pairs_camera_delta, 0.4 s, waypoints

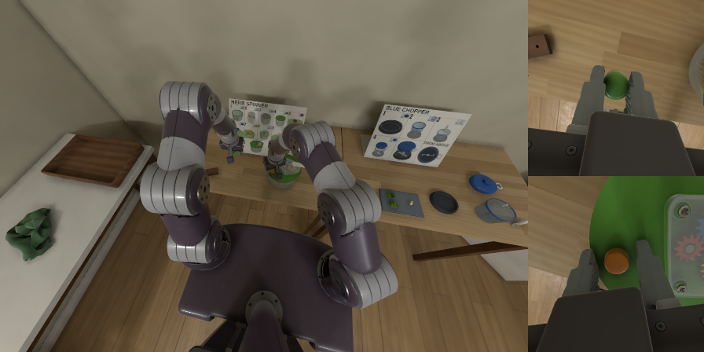R 42 -32 891, -5 37 93, 94 -30 17, 40. L -132 -115 839, 2 25 97, 99 14 -5, 24. Base. Camera 871, 0 -51 -86

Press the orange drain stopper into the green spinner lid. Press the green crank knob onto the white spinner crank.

R: position x=+2 y=-9 z=-17 rotation rx=-0.1 ry=+0.1 rz=+0.2 | L: position x=+1 y=+0 z=+0 grip=-24
